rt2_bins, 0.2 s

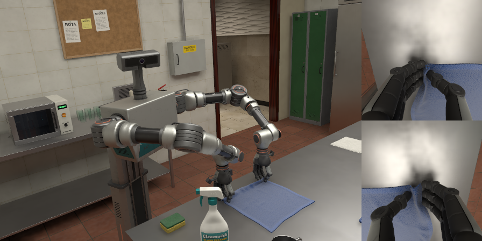R 423 105 18, 2 0 -100, -93 36 -2, 21, tips 0 -31 144, 23 9 146, 0 8 146, -23 6 147. L 524 362 19, 1 0 -100, 93 -37 1, 4, tips 0 19 145, 23 -2 147, 0 -3 148, -23 -2 147. Base. Camera 1024 -1034 821, -56 77 -30, 82 56 -8

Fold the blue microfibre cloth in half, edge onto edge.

0 128 128 128 128 128 128 218 128 128 128 128 126 128 128 126 128 128 126 128 128 128 128 128 128 128 255 128 119 124 128 133 126 128 133 125 128 133 126 128 128 128
